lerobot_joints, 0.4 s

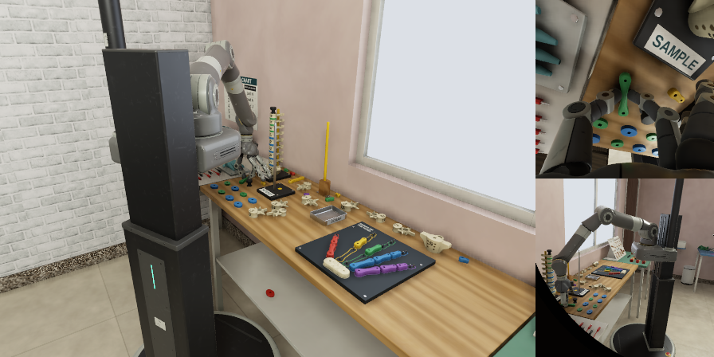R joints -30 70 -10 75 0 50 91, 620 233 26, -10 -6 -99, 2 -100 6, 9, tips 0 -17 176, 30 117 163, 0 15 178, -30 116 164. Torso joints 874. Base. Camera -665 -705 644, 78 50 -37, 54 -84 0
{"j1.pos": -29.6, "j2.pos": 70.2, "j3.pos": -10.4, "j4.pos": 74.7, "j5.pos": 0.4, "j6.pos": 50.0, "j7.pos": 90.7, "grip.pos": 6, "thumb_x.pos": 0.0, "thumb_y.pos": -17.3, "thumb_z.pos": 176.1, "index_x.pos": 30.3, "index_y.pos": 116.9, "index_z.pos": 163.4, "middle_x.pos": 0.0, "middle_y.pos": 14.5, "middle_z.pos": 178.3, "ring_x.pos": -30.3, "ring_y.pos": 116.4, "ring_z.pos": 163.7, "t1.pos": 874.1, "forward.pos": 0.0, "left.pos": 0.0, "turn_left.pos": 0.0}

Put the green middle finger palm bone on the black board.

{"j1.pos": -29.9, "j2.pos": 69.0, "j3.pos": -10.7, "j4.pos": 75.3, "j5.pos": 0.1, "j6.pos": 50.8, "j7.pos": 90.6, "grip.pos": 0, "thumb_x.pos": 0.0, "thumb_y.pos": -13.8, "thumb_z.pos": 175.1, "index_x.pos": 30.3, "index_y.pos": 114.1, "index_z.pos": 165.6, "middle_x.pos": 0.0, "middle_y.pos": 10.2, "middle_z.pos": 176.9, "ring_x.pos": -30.3, "ring_y.pos": 114.1, "ring_z.pos": 165.1, "t1.pos": 874.1, "forward.pos": 0.0, "left.pos": 0.0, "turn_left.pos": 0.0}
